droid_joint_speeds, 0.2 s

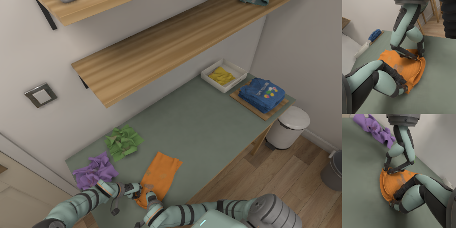R joints 27 5 -47 114 33 -140 123, 403 -24 792, 3 3 -100, 92 -38 2, 3, tips 13 24 104, 17 37 104, 3 41 104. L joints 110 26 -135 81 10 32 70, 474 8 793, -10 1 -99, 4 100 0, 1, tips 14 -27 104, 18 -39 104, 3 -43 104. Torso joints 216. Base. Camera 132 3 1720, 52 -34 -78, -62 -78 -7

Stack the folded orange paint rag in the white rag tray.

[-0.02, -0.05, 0.05, 0.05, 0.01, -0.08, -0.03, 1.00, 0.002, 0.006, 0.000, 0.000, 0.000, 0.000, -0.001, -0.010, -0.002, 0.07, 0.03, 0.00, 0.06, 0.01, 0.00, 0.02, 1.00, 0.000, 0.000, 0.000, 0.000, 0.000, 0.000, 0.000, 0.000, 0.000, 0.000, 0.000, 0.000, 0.00]
